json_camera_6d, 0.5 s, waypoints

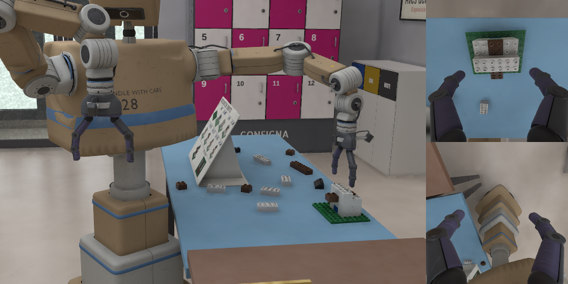R -255 32 1220, -1 97 24, -100 -3 8, 110, tips 0 -63 146, 0 63 146. L 409 108 1652, -1 97 24, 19 24 -95, 110, tips 0 63 145, 0 -63 146. Base. Camera 629, 1 -97 -24
{"right": {"position": [-0.255, 0.032, 1.220], "rotation": [-0.082, 0.242, -0.967, -0.997, -0.033, 0.076], "gripper": 0.110, "thumb": [0.000, -0.063, 0.146], "index": [0.000, 0.063, 0.146]}, "left": {"position": [0.409, 0.108, 1.652], "rotation": [0.982, -0.031, 0.185, 0.187, 0.239, -0.953], "gripper": 0.110, "thumb": [0.000, 0.063, 0.145], "index": [0.000, -0.063, 0.146]}, "base": [0.000, 0.000, 0.000]}

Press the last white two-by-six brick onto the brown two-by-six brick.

{"right": {"position": [-0.255, 0.032, 1.219], "rotation": [-0.077, 0.240, -0.968, -0.997, -0.030, 0.072], "gripper": 0.110, "thumb": [0.000, -0.063, 0.146], "index": [0.000, 0.063, 0.146]}, "left": {"position": [0.409, 0.100, 1.650], "rotation": [0.982, -0.034, 0.186, 0.189, 0.242, -0.952], "gripper": 0.110, "thumb": [0.000, 0.064, 0.146], "index": [0.000, -0.063, 0.146]}, "base": [0.000, 0.000, -0.001]}
